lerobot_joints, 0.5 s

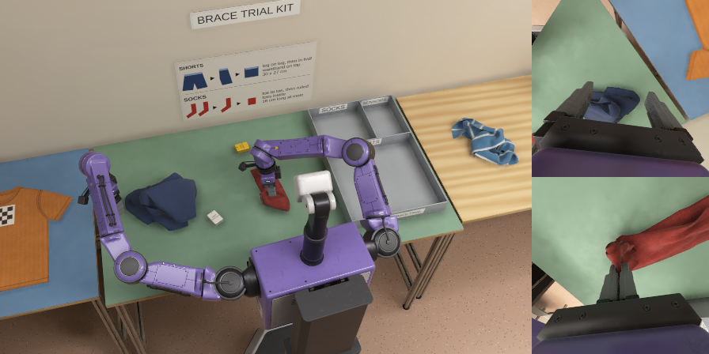R joints 122 7 56 84 103 95 -44, 471 -18 87, -16 -13 -98, 95 -28 -12, 7. L joints 111 71 92 69 -31 -148 3, 492 550 223, 0 0 -100, 82 58 0, 92. Torso joints 644. Base. Camera -659 380 1770, 57 -19 -80, -30 -95 1
{"right_j1.pos": 121.7, "right_j2.pos": 6.7, "right_j3.pos": 55.8, "right_j4.pos": 84.0, "right_j5.pos": 103.4, "right_j6.pos": 94.9, "right_j7.pos": -43.9, "right_grip.pos": 7, "left_j1.pos": 110.5, "left_j2.pos": 70.9, "left_j3.pos": 92.1, "left_j4.pos": 69.3, "left_j5.pos": -31.5, "left_j6.pos": -147.7, "left_j7.pos": 3.3, "left_grip.pos": 98, "t1.pos": 644.2, "forward.pos": 0.0, "left.pos": 0.0, "turn_left.pos": 0.0}

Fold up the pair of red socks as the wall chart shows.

{"right_j1.pos": 114.7, "right_j2.pos": 4.7, "right_j3.pos": 54.3, "right_j4.pos": 68.8, "right_j5.pos": 104.9, "right_j6.pos": 103.5, "right_j7.pos": -70.5, "right_grip.pos": 5, "left_j1.pos": 110.5, "left_j2.pos": 70.9, "left_j3.pos": 92.1, "left_j4.pos": 69.3, "left_j5.pos": -31.4, "left_j6.pos": -147.7, "left_j7.pos": 3.4, "left_grip.pos": 98, "t1.pos": 644.2, "forward.pos": 0.0, "left.pos": 0.0, "turn_left.pos": 0.0}
